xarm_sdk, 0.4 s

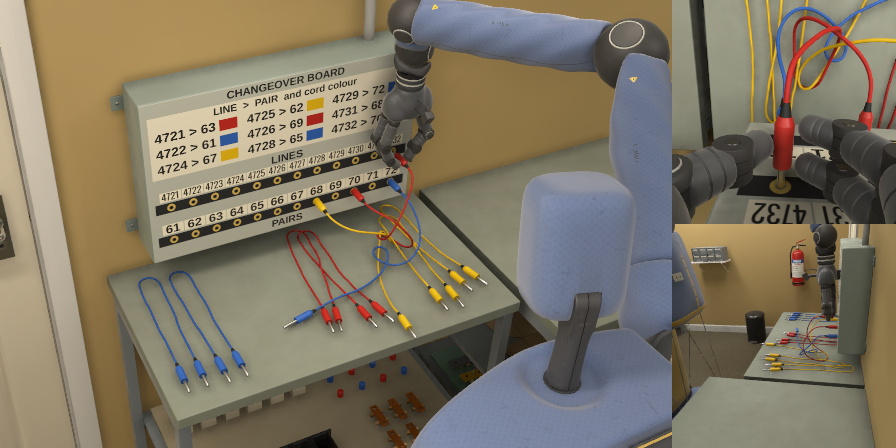R 943 -358 216, 6 -1 -100, 4 100 -1, 16, tips 0 -19 176, 15 20 178, -15 19 178. Base. Camera -484 616 1312, 69 -40 -60, -48 -88 3
arm.set_servo_cartesian([942.9, -357.6, 216.4, -179.6, 3.7, 178.0])
arm.set_gripper_position(90)
arm.move_thumb(0.0, -19.3, 176.1)
arm.move_index(15.2, 19.6, 177.7)
arm.move_middle(-15.2, 19.2, 177.6)
base.move(0.0, 0.0, 0.0)

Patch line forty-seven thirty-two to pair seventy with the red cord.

arm.set_servo_cartesian([940.8, -357.3, 215.1, -179.6, 4.4, 178.5])
arm.set_gripper_position(117)
arm.move_thumb(0.0, -22.0, 176.1)
arm.move_index(15.2, 21.4, 177.8)
arm.move_middle(-15.2, 20.9, 177.7)
base.move(-0.1, 0.0, 0.0)
